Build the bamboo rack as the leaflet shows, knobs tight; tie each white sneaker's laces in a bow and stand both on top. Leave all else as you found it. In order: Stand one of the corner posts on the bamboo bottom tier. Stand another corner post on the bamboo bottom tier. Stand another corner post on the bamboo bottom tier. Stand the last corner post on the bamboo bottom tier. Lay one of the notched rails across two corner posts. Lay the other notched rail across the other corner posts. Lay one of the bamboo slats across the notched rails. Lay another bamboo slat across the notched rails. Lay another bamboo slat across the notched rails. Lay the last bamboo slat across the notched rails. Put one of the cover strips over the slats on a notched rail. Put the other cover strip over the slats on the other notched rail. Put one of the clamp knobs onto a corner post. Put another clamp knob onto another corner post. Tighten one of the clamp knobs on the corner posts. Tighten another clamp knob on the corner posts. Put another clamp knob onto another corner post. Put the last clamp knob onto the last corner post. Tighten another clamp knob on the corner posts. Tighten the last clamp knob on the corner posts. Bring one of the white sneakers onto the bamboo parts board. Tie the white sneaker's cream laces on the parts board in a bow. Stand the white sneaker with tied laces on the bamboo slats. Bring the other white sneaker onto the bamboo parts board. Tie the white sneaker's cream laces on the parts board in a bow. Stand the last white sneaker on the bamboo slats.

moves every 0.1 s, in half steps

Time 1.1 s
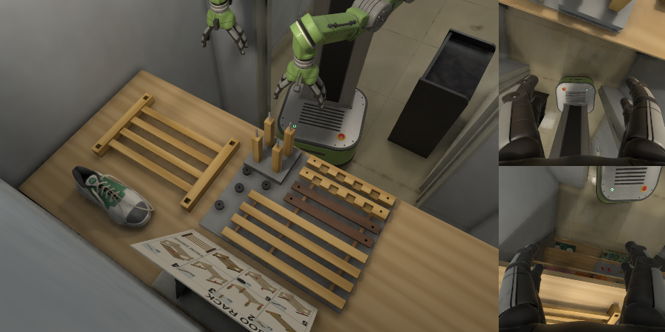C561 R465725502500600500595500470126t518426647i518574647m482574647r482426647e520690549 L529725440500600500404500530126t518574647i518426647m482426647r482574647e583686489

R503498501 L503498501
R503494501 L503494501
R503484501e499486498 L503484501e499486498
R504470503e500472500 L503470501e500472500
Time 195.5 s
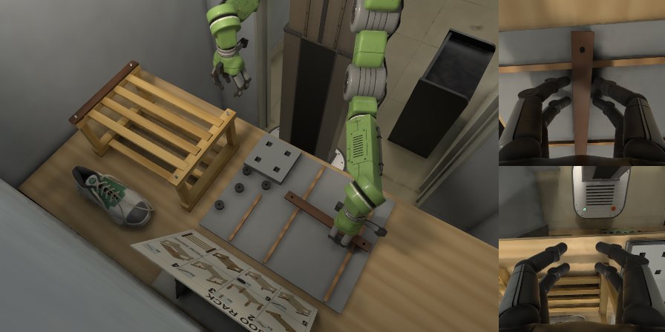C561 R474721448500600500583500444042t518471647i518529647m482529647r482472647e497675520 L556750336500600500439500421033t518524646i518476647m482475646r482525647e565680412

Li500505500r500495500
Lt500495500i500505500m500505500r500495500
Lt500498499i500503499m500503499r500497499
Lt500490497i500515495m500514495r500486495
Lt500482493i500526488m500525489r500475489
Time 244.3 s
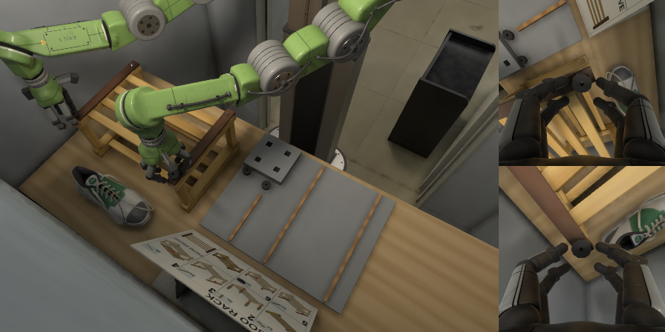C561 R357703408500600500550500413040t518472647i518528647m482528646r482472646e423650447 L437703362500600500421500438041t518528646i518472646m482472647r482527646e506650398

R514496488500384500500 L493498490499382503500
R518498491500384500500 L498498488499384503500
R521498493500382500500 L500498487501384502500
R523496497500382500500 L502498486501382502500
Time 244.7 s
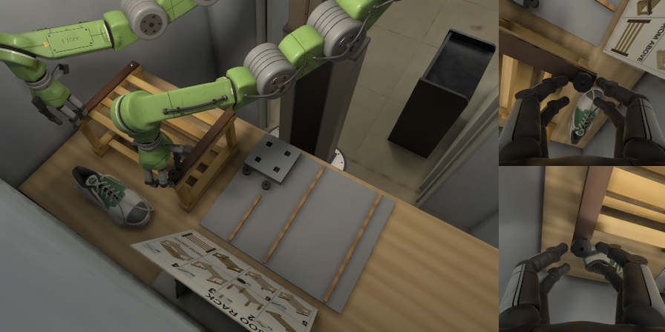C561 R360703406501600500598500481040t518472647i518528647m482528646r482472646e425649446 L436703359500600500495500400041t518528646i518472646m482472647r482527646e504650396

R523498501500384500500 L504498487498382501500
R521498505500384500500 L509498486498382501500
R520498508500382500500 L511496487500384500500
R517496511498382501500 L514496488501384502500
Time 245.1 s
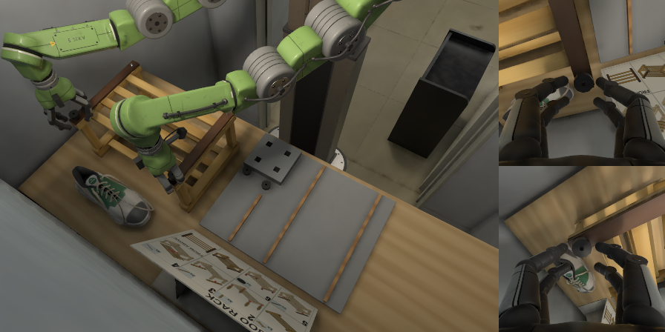C561 R363703406500600500579500562040t518472647i518528647m482528646r482472646e428649447 L437703356500600500572500431041t518528646i518472646m482472647r482527646e504651394

R516498514500384500500 L518498491499384503500
R514498518500384500500 L521500496498384501500
R511496517500382500500 L520498499500382500500
R506496520500382500500 L521498501500382500500
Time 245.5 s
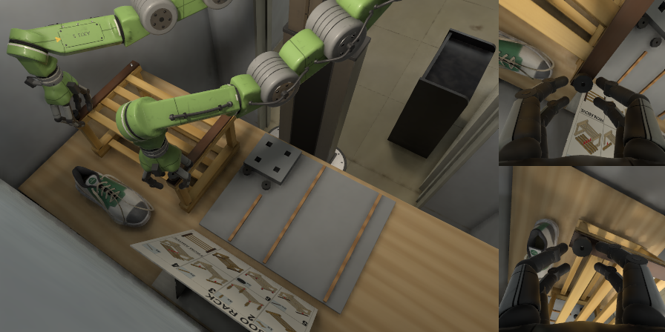C561 R365703409500600500516500599040t518472647i518528647m482528646r482472646e431648450 L439703355500600500600500498041t518528646i518472646m482472647r482527646e506654393

R501498520500384500500 L520498503501384502500
R498500519500390500500 L517498507500386500500
R498498514500402500500 L516498510500394500500
R500496509500440500500 L511500508500432500500
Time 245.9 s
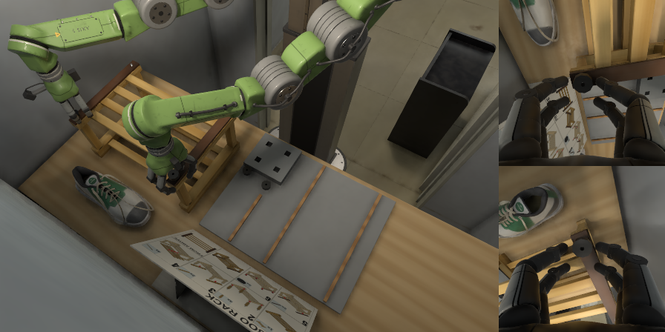C561 R364703413500600500436500577040t518472647i518528647m482528646r482472646e431645452 L443703356500600500564500577041t518528646i518472646m482472647r482527646e508658394

R502496504500478500500
R503498501
hold
Rt500504499i500496499m500497500r500502500 Lt500498500i500502500m500503500r500498500
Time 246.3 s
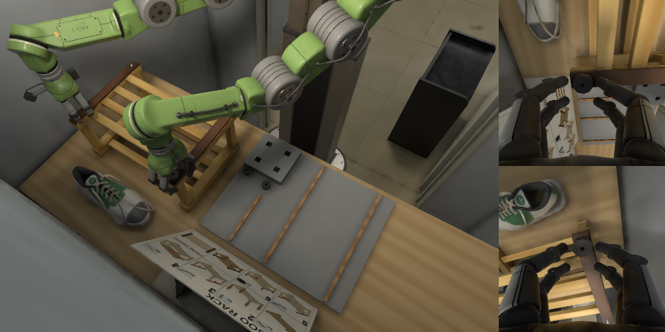C561 R364703413500600500433500574040t518472647i518528647m482528646r482472646e431644452 L443703356500600500561500579040t518528646i518472646m482472647r482527646e508658394

Rt500506499i500494499m500495500r500508500 Lt500492500i500508500m500505500r500496500
Ri500494500r500504500 L505496502t500490500i500510500r500496500
Rt500504500i500495500m500495500r500504500 Lt500496500i500505500m500505500r500496500
Rt500504500i500495500m500495500r500504500 Li500504500m500505500r500496500
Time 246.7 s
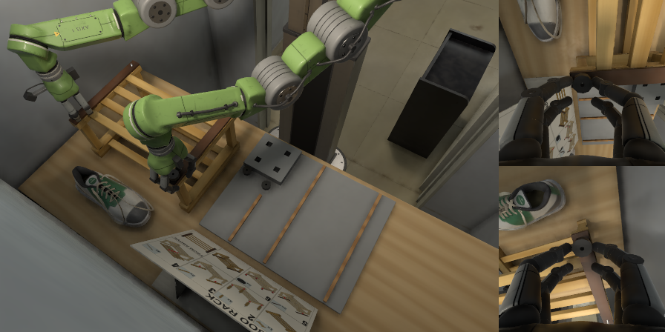C561 R364703413500600500433500574028t518478646i518523647m482522646r482478646e431644452 L443703356500600500561500579027t518521647i518479647m482478647r482523646e508658394

Rt500504500i500499500m500495500 Li500499500m500505500r500496500
Rt500505498i500490497m500492497r500508497 Lr500496500
Rt500516494i500473489m500477490r500523490 Lt500488496i500517494m500515494r500486495
Rt500525488i500461479m500467481r500534481 Lt500478491i500532485m500528486r500472487
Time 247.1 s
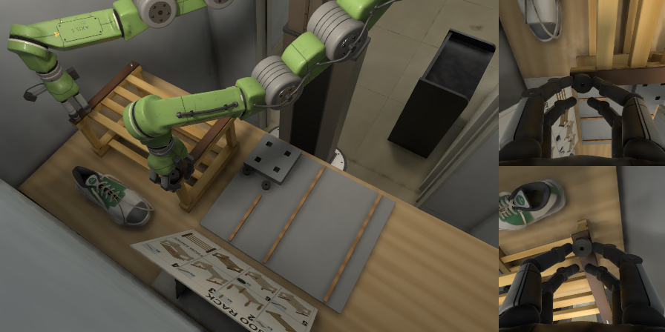C561 R364703413500600500433500575025t518480646i518521646m482511643r482488643e431644452 L443703356500600500561500579025t518521646i518480646m482484645r482517645e508658394

Rt500523489i500465482m500476487r500524487 Lt500473487i500537480m500532481r500468482
R504496500500504500500t500522491i500468485m500485493r500515493 L503498501498504501500t500477490i500532484m500517491r500483491
R505496497500526500500t500519493i500472488m500488496r500511496 L502496499500526500500t500479492i500529487m500512495r500487494
R508496494500554500500t501517494i500474490m500490497r500509497 L500496496500554500500t501484494i500523491m500507498r500493498
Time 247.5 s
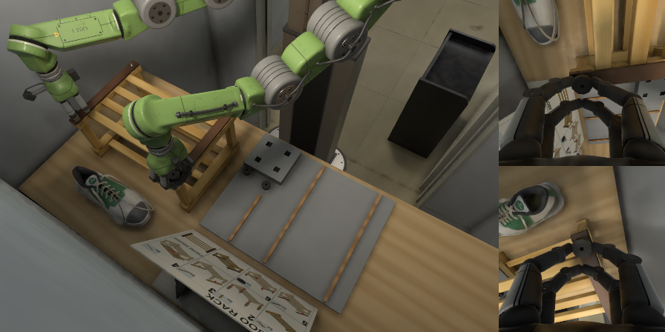C561 R364703413501600500439500579023t518481646i518520646m482505641r482494641e431645452 L443703356500600500567500574021t518518646i518481646m482495641r482506641e508658394

R510496488501584502500t501516494i500477491m500493497r500507497 L495498494500584500500t500491498i500514496m500498502r500502502
R508498485501606502500t500513495i500480493m500496498r500505498 L490498494500606500500t500494499i500510498m500495503r500505503
R505498484500616500500t500510497i500484495m500500499r500501500 L489498497500616500500m500495502r500505502
R501498484500618500500t500508498i500486496m500502501r500498501 L488498499500618500500t500494498i500509497m500496501r500504501
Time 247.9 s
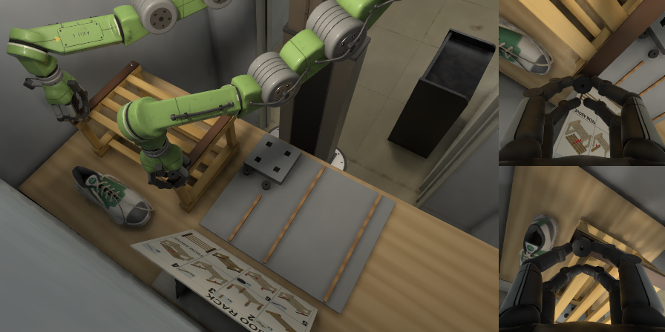C561 R365703409501600500516500599024t518480646i518520647m482507642r482493642e431648450 L440703355500600500600500502023t519520647i518481647m482491644r482511644e506655393

R497498486500618500500t500507498i500488496m500503501r500497501 L488500504500616500500i500507498m500496501r500504501
R494498485500618500500t500506498i500490497m500504502r500496502 L488500506500616500500t500495498m500496501
R492498488501616502500i500491497m500504501r500495501 L489498510500616500500i500505498r500503501
R491498491501616502500t500505498i500492497m500504501r500496501 L493498513500618500500t499496499
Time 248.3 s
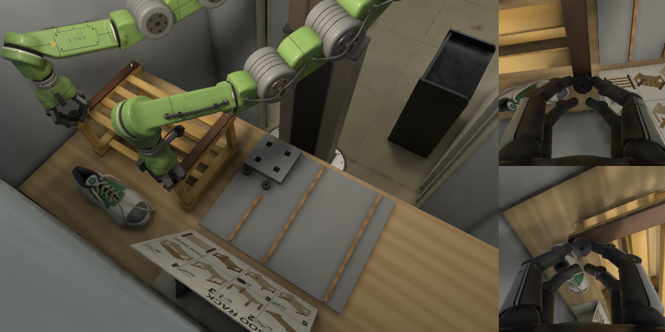C561 R363703406500600500585500553025t518480647i518521647m482511644r482489644e428649448 L437703356500600500567500426023t519520647i518481647m482487644r482514645e504651394

R488498495500618500500i500492498r500497501 L497500515500618500500t499494498i501507498m500501500r500499500
R487498497500618500500t500508498i500489497m500499500r500501500 L499498516500616500500t500493498i501510497m500503499r500497499
R488498502500616500500t500511497i500485495m500493498r500507498 L500498518500616500500t500492498i501510497m500504499r500496499
R488498506500616500500t500513495i500482493m500491496r500510496 L505498518500616500500i501510497r500497499
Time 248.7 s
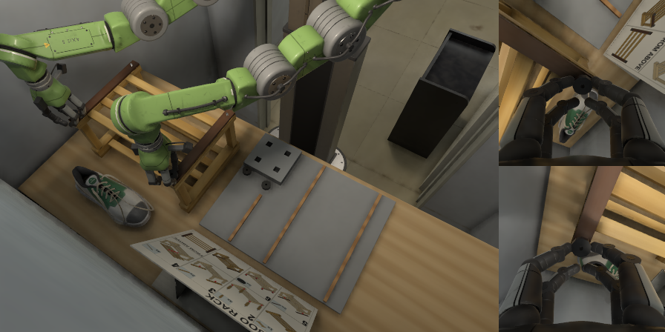C561 R359703406501600500596500471024t518479647i518520647m482509643r482491643e425649446 L436703359500600500489500401022t519519647i518482646m482490644r482512644e504650395

R489498510498616501500t500512496i500484494m500494497r500506497 L507498519500618500500t500493498i501508498m500501500r500499500
R491498514500618500500t500510497i500487496m500499500r500500499 L511500517502618499500t499495498i501507498m500498501r500502500
R495498516500618500500t500509497i500489496m500502501r500498501 L515498515502616499500t499496498i501505498m500496501r500504501
R498498517500618500500t500508498i500490497m500503502r500497502 L517498511500616500500t499497499i501504499m500495502r500505502
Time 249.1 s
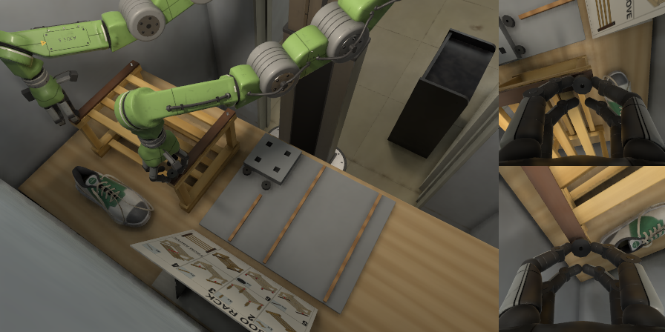C561 R356703409500600500540500409024t518479647i518519647m482508643r482492643e423650447 L438703362500600500418500443023t518519646i518481647m482488645r482514645e506650397

R502498517500618500500i501491497m500503501 L518498509500618500500i501503499m500496501r500504501
R506498520500618500500t500507498m500503501r500497501 L519498506500618500500t500495499i501508498m500501500r500499500e510488502
R510498520500618500500i501493498m500503501 L520498503500616500500t500494498i501509497m500503499r500497499e509486500
R512498519500616500500t500506498m500503501r500497501 L520500499500616500500t500494498i501510497m500504499r500496499
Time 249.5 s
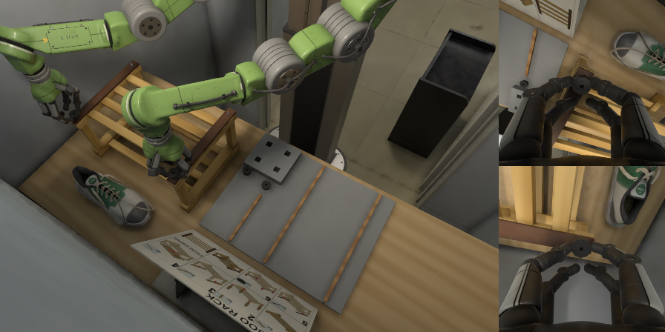C561 R357703412500600500457500410025t518480647i518520647m482511644r482489644e424652449 L441703363500600500403500525022t518518646i518480647m482488645r482514645e509649399

R516498514500616500500 L520500494499618498500t500495498i501509497m500501499r500499499
R518498513500616500500t500506498m500501500r500499500 L519498493499618498500t500496499i501507498m500499500r500501500
R519500510500612500500t500507498i500490497m500499500r500501500 L515498490502614499500t500497499i501506499m500497501r500503501
R518498509500602500500m500498499r500502499 L512500489502604499500i501506499
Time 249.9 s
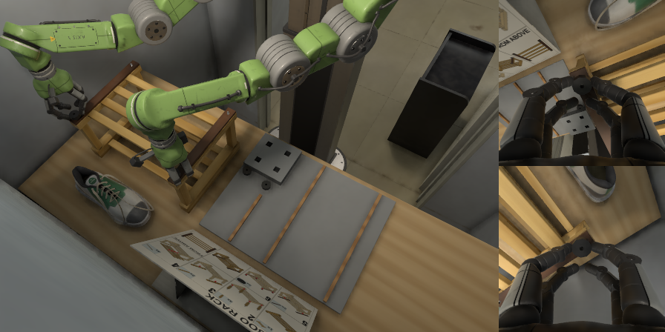C561 R360703414500600499405500470025t518480647i518521647m482512644r482488644e426657451 L443703361500600500454500589022t519519647i518481647m482487645r482514645e511647398

R513498504500564500500t501508497i500488496m500497499r500503499 L509498491500566500500i502506499m500499501
R507498501502524499500i500489496m500498499r500502499 Li502506498
Rt500507498i500489497r500501500 L504500500500504500500i502506498
Ri500490497m500501500r500499500 Li502506498
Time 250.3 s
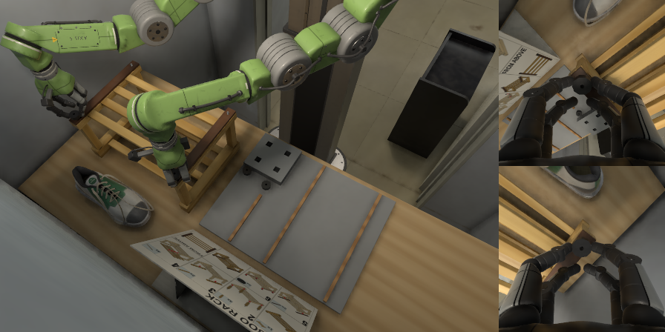C561 R360703415501600500401501489024t519480646i518520647m482510643r482490644e426658451 L444703360500600500472500596022t519519647i518481647m482486646r482515646e512645398

Li502505499m500499500
Rt500506498i500492498m500500501r500499500 Lt500497499i501504499
Rt500502499i500497499m500499500r500501500 Lt500499500i500501500m500499500
Rt500499500i500501500m500499500r500501500 Lt500501500i500499500
Rt500499500i500501500m500501499r500499500 Lt500501500i500499500m500499500r500502500
Rt500498500i500502500m500503500r500497500 Lt500502500i500498500m500498500r500503500
Rt500497500i500502500m500504500r500496500 Lt500503500i500498500m500497500r500504500
Rt500494500i500505500m500509501r500491501 Lt500506499i500494499m500492500r500507500
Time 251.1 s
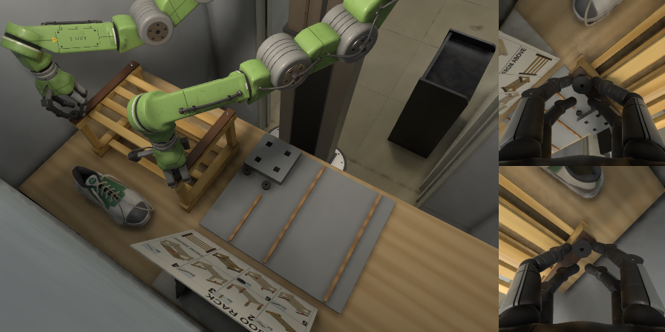C561 R360703414501600500401501489030t518477647i518523647m482512644r482487644e426658451 L444704360500600500472500596028t519522647i518478647m482484646r482518646e512646398

Ri500506500m500513502r500487502 Lt500507500i500492499m500489501r500509501
Ri500504500m500512502r500488502 Lt500504500i500494500r500508501
Rm500509502r500492502 Li500497500
R504498503501496502500r500495501 L503498501500496500500m500497500
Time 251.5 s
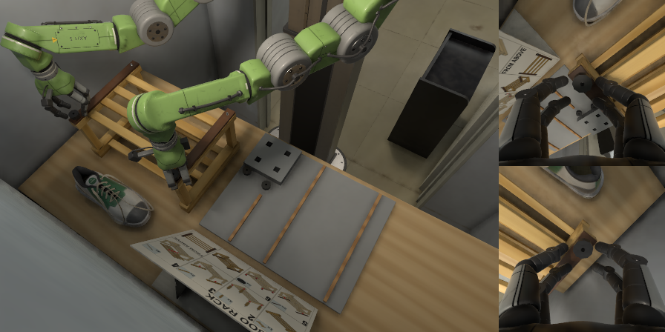C561 R360703414501600500401501489040t518472647i518528647m482525646r482475646e426658451 L444704360500600500472500596040t519528647i518472647m482474646r482527646e512646398

R500498500501474502500 L502498504500474500500
R495496498498444501500 L500498509498444501500r500501500
R491496496498414501500m500501500 L497498513498414501500
R490496494500396500500 L493498513501396502500
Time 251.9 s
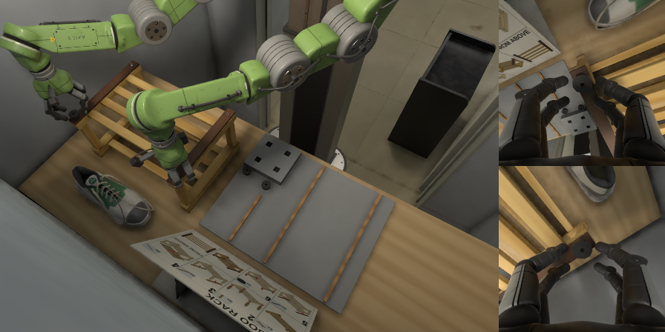C561 R359704414500600500412500453040t518472647i518528647m482527646r482472646e426656451 L443704361500600500439500579040t519528647i518472647m482472646r482528646e511647398

R493496490500386500500 L490498512501386502500
R494496488500382500500 L489498510500382500500
R497498486500382500500 L488498504500382500500
R500496482498384501500 L489498501498384501500
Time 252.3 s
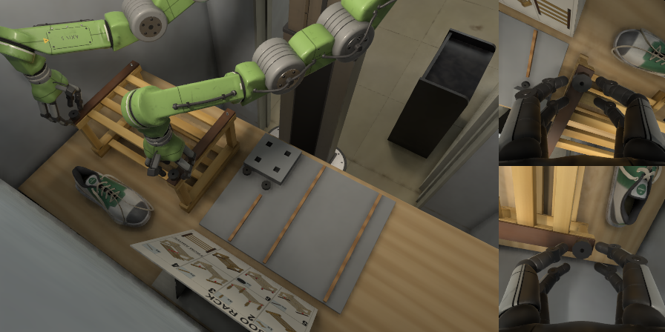C561 R357704411501600500477500403040t518472647i518528647m482528646r482472646e423652449 L440704363500600500400500507040t519528647i518472647m482472646r482528646e509649398

R504496482498384501500 L487498497498384501500
R508498485500384500500 L489498497499384503500
R511498487501384502500 L492498493499384503500
R514496488498384501500 L494498489500382500500
